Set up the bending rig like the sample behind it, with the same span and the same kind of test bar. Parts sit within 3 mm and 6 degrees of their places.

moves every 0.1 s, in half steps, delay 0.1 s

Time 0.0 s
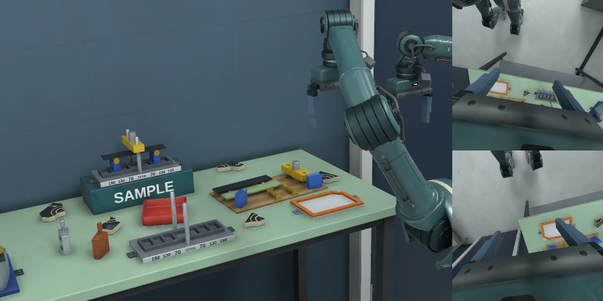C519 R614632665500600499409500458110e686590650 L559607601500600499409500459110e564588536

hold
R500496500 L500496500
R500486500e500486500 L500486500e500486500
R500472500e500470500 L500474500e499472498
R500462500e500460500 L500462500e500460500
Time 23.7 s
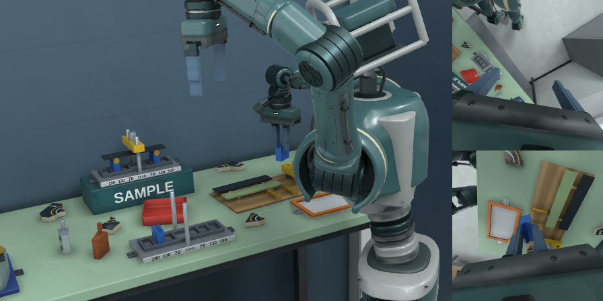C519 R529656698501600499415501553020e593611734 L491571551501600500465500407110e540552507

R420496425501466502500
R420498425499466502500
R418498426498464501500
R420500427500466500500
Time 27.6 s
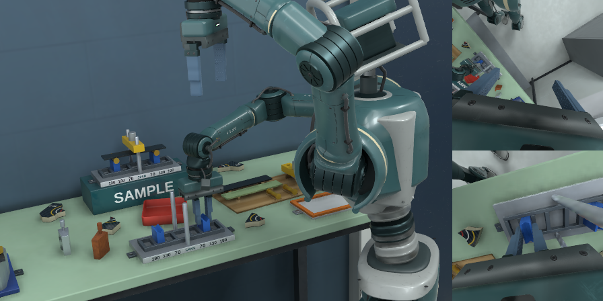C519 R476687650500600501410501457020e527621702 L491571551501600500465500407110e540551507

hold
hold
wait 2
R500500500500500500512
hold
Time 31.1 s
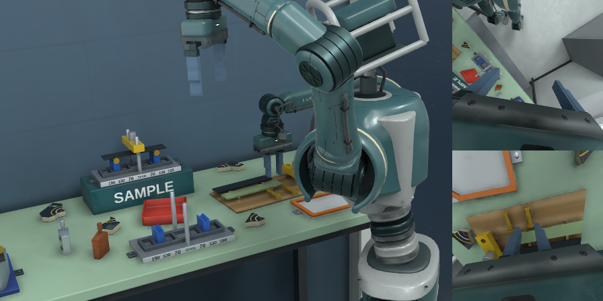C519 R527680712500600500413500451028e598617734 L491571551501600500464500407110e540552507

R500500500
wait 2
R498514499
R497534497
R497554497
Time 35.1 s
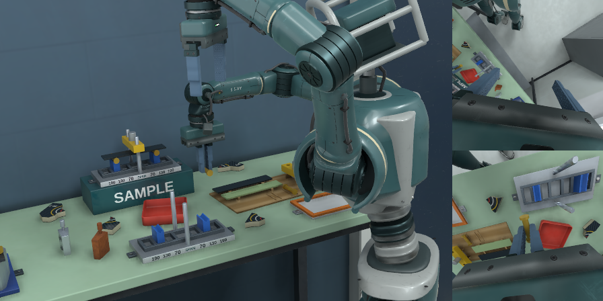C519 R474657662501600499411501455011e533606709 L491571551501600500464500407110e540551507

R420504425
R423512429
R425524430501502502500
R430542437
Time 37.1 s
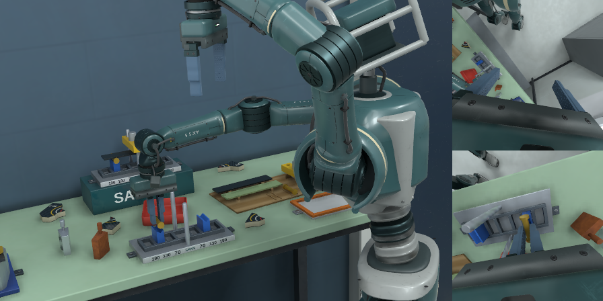C519 R446680637501600498410500457011e514619670 L491571551501600500465500407110e540551507

R498508499
R498510501
R501508502
R500508500
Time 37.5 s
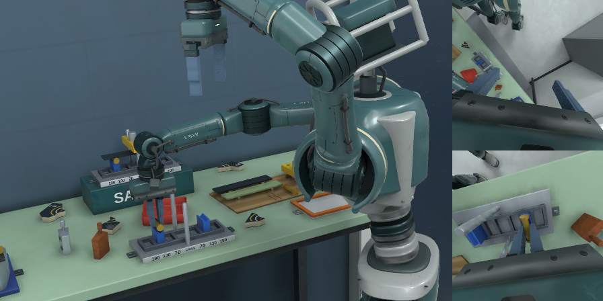C519 R446682636501600499410500457011e513620669 L491571551501600500465500407110e540551507

R500510500
R500510500
R500508500
R500508500
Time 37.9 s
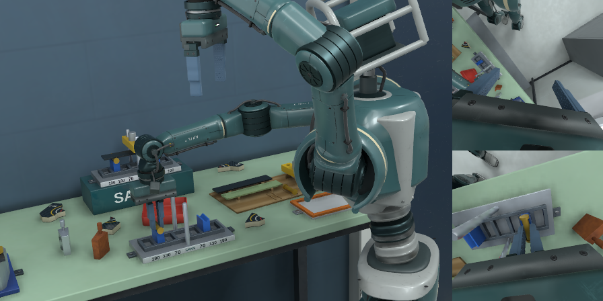C519 R446684636501600499410500457011e513621668 L491571551501600500465500407110e540551507

R500500500
hold
hold
hold
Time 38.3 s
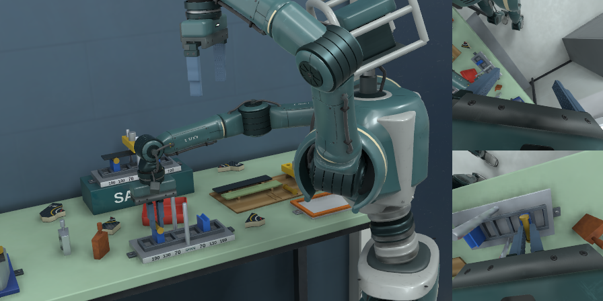C519 R446684636501600499410500457011e513621668 L491571551501600500465500407110e540552507

hold
hold
R500500500500500500515
hold
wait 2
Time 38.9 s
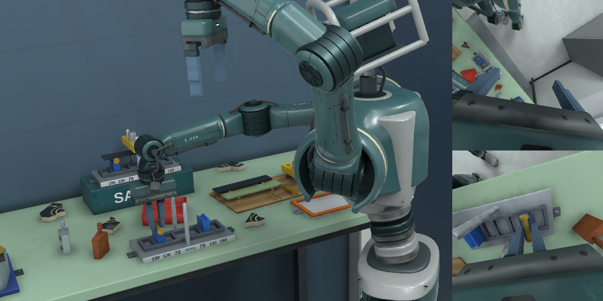C519 R446684636501600499410500457021e513621668 L491571551501600500465500407110e540551507

R501494502
R502474501
R506450507
R519428515
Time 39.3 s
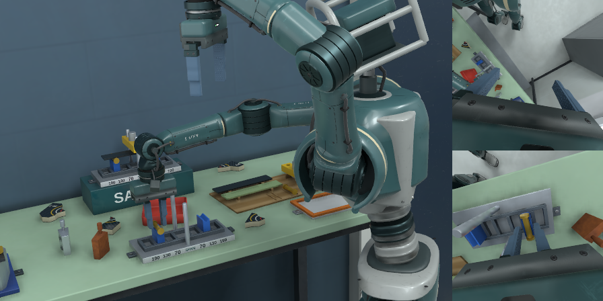C519 R446681637501600499410500457026e513620669 L491571551501600500465500407110e540551507

R536416529500500500503
R551426548
R565444560
R575462566499498498500
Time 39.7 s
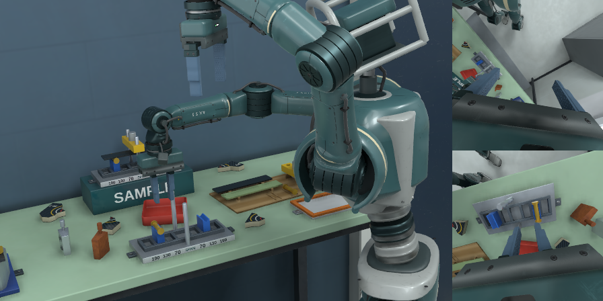C519 R453665643500600499410499457029e517611683 L491571551501600500465500407110e540551507

R578478569
R581492572
R581498572
R584500573502500499500
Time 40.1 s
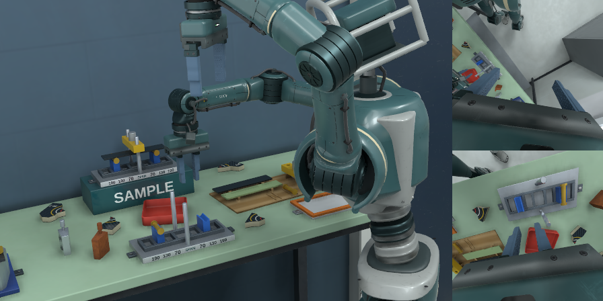C519 R472659660500600499410500456029e533608709 L491571551501600500465500407110e540552507

R584502573
R582502574499498498500
R582502574
R583502572
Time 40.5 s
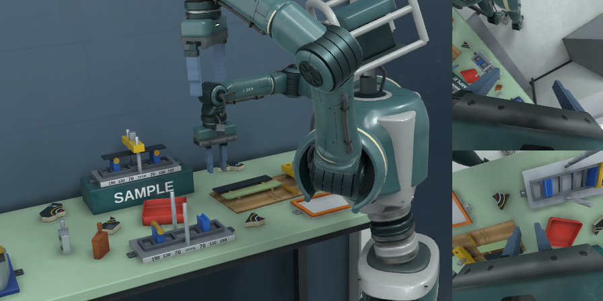C519 R488659674500600499410499456029e547609721 L491571551501600500465500407110e540552507

R584502573
R584502573e605500538
R584502573
R581500572502498499500
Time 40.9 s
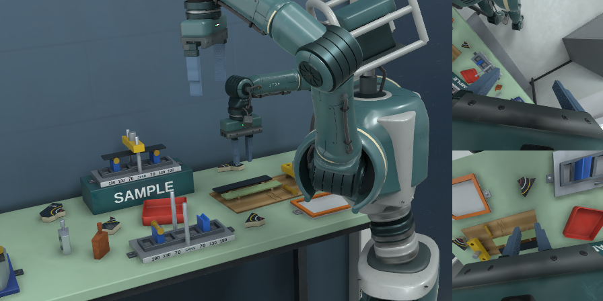C519 R509660691500600499410499455029e575610733 L491571551501600500465500407110e540552507

R581504572
R581512570
R579520571
R576536567
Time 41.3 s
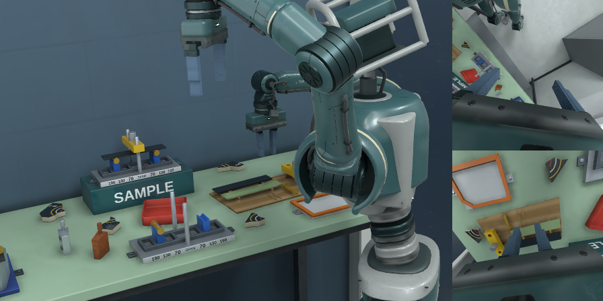C519 R527661707500600500411500455029e600614734 L491571551501600500464500407110e540552507

R565552558
R548566544500498500500
R531568528
R515556514
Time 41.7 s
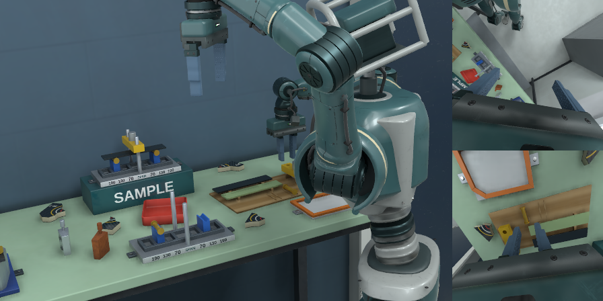C519 R539671717500600499411499454029e613616731 L491571551501600500464500407110e540552507

R504536505502500499500
R500518500
hold
hold
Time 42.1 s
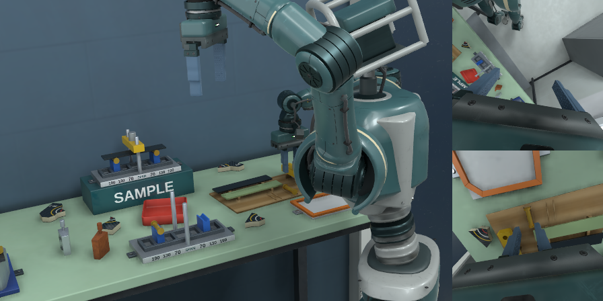C519 R541680719500600500411500454029e614617731 L491571551501600500464500407110e540552507

hold
hold
R496516501500498500500
R494536500
R494556500500498500500
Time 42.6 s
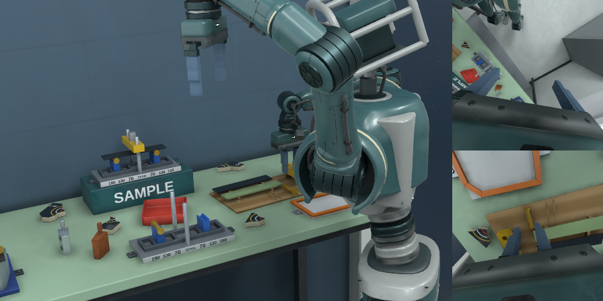C519 R540682719500600500412500453029e613617731 L491571551501600500464500407110e540552507

R498564499500498500500
R498552499500498500500
R500532500
R500516500
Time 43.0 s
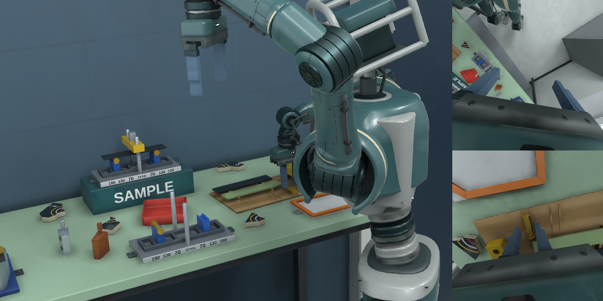C519 R539694719500600500412500452029e610618732 L491571551501600500465500407110e540552507

R500508500
hold
hold
R500498500500500500471
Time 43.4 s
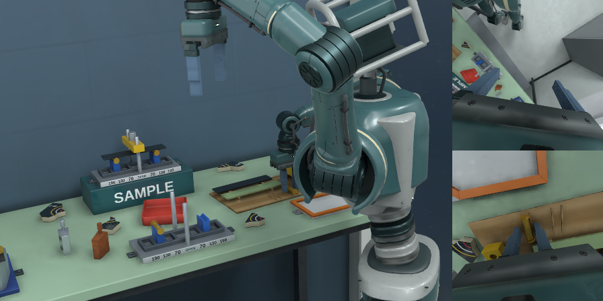C519 R539696719500600500412500452029e610618732 L491571551501600500465500407110e540552507

hold
R500500500
hold
hold
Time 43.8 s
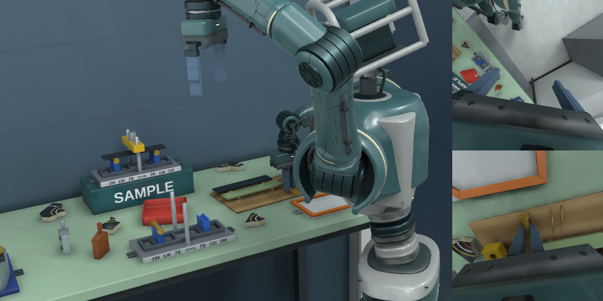C519 R539695719500600500412500452011e610618732 L491571551501600500465500407110e540552507

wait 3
R500480500
R499454498
R493426492
R487408483
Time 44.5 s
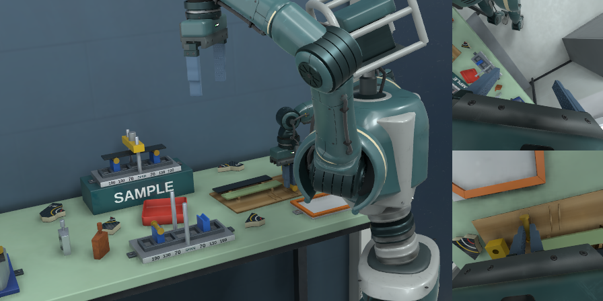C519 R539691719500600500412500452011e611618732 L491571551501600500464500407110e540552507

R473404470e473488508
R460410457499502498500e450486513
R448428444e429482512 Le502498499
R439446434498502501500
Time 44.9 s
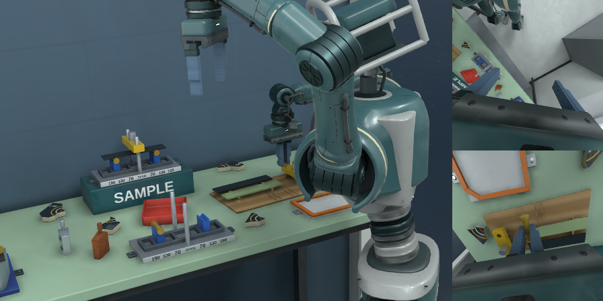C519 R532669711500600500412500453011e602614734 L491571551501600500465500406110e540551507

R431466428498502501500
R428482423
R427492421500502500500
R427496421
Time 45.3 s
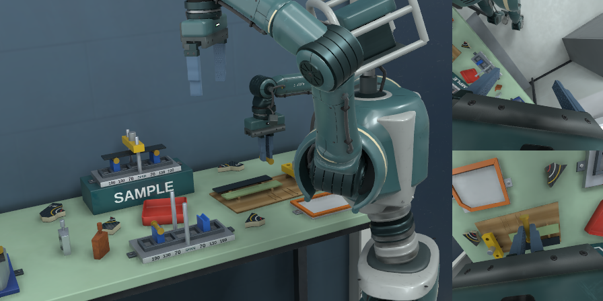C519 R519662698501600500412501453011e584612734 L491571551501600500465500407110e540551507

R427498421e394490473
R427500421499502502500e398486463
R427500421
R427502421
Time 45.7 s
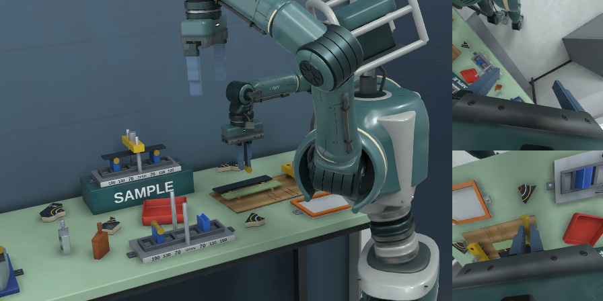C519 R503662680501600500411501455011e561610728 L491571551501600500465500406110e540551507

R427506421500502500500
R428514425
R431526426
R436542431498502501500
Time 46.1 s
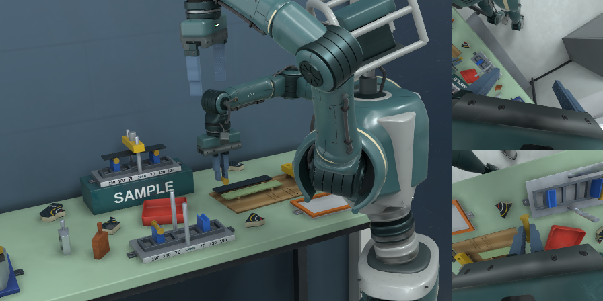C519 R485664661501600499410501456011e536611712 L491571551501600500465500407110e540552507

R449556446
R467564466
R483554484
R493538496
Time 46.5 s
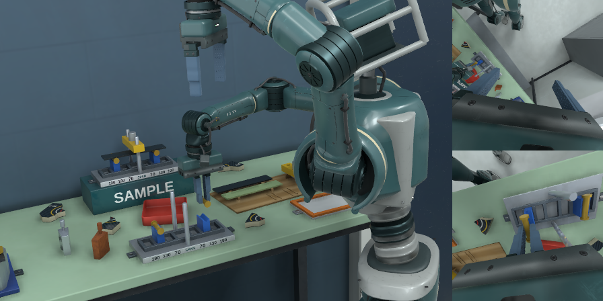C519 R476677650502600499410501457011e528617704 L491571551501600500465500407110e540552507

R498520501
hold
hold
hold
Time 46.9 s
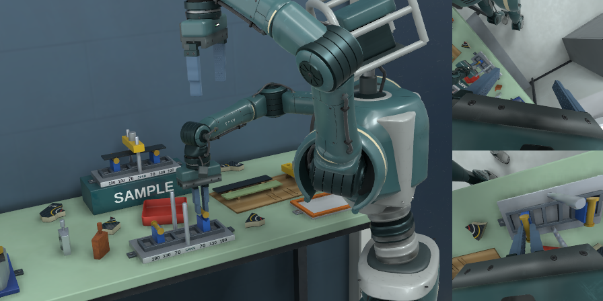C519 R475680650501600499410500457011e528618704 L491571551501600500465500407110e540552507

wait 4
R501502502500502500500
R501506502
R502508499
R500508500
R500508500
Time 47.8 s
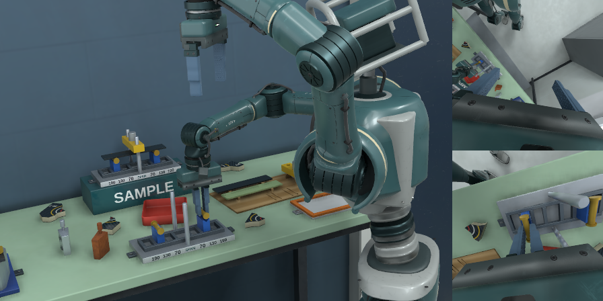C519 R475681650501600498409500458011e528619704 L491571551501600500465500407110e540552507

R500508500
R500510500
R500510500
R500508500
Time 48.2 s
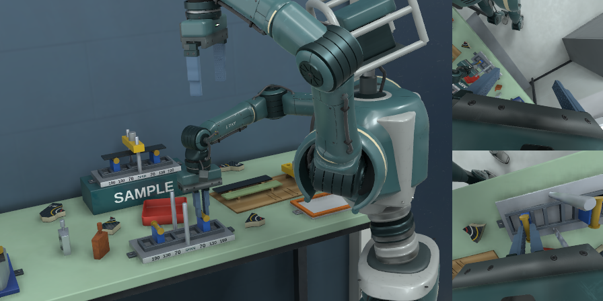C519 R475684651501600499409500458011e528620704 L491571551501600500465500407110e540552507

R500508500
R500500500
hold
hold
